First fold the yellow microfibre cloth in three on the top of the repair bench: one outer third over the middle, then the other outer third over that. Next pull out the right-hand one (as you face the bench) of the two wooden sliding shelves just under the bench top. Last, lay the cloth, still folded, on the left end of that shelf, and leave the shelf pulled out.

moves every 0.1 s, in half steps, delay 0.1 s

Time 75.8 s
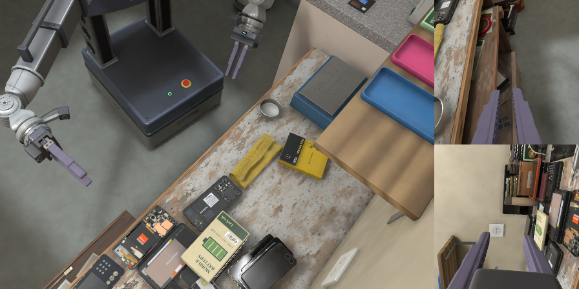C562 R442695330577507437497600507044e400690394 L528734436470570435422522559015e535690497

R446474486489506494500 L490502533502498502500
R472484493 L495500517
L499500506
hold
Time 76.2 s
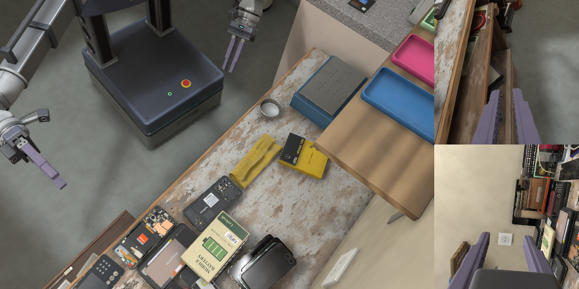C562 R432691327575500434500600500044e391690393 L526734441470571436421520559015e533690503

hold
hold
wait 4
R523506504499496506500 L504498489
R547516509498494513495 L510498478498502500503
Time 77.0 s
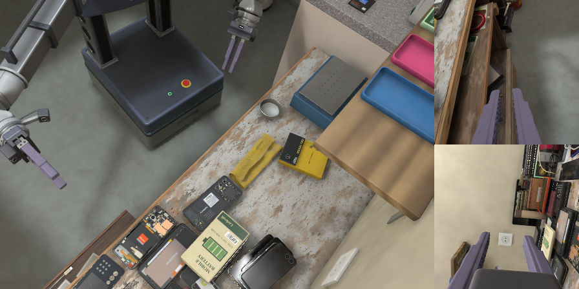C562 R433691327576501435498600500044e392690392 L527734441470571436422520559015e533690502

R573526516496490519500 L515496462
R588534521495486525492 L517496454498502502500
R596540522495482527500 L518496449498502502500
R598540521495482527496 L520496449498502500500
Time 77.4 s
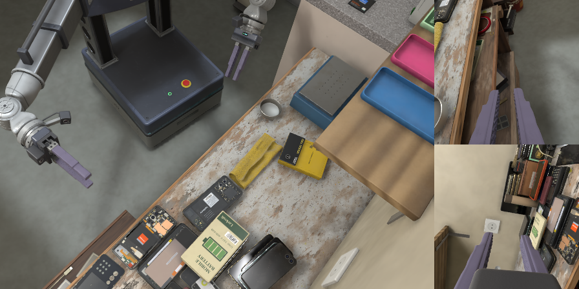C562 R448697330580510440484599496036e401690392 L529734433468570436422520560018e536690496

R598540523495480527500 L520496447498502500500
R597540526495478525496 L520496447498502500500
R596538524495476525500 L520494449498502500500
R596538524496476523496 L519494451496502503503
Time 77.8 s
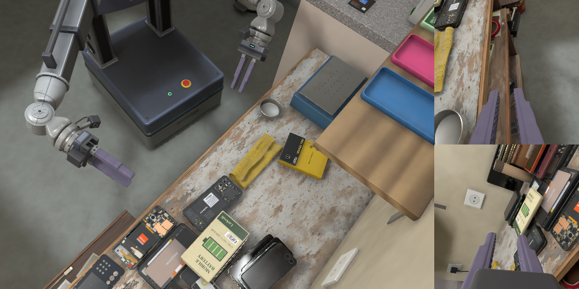C562 R472707336585526454465593488028e419690389 L534733420467569435423520561018e542690482

R596538524496474523500 L518494449498502502500
R597538526496472523496 L520494447498502500504
R595536526496472523500 L520494447498502500500
R593536526498470521497 L518494449498502500500
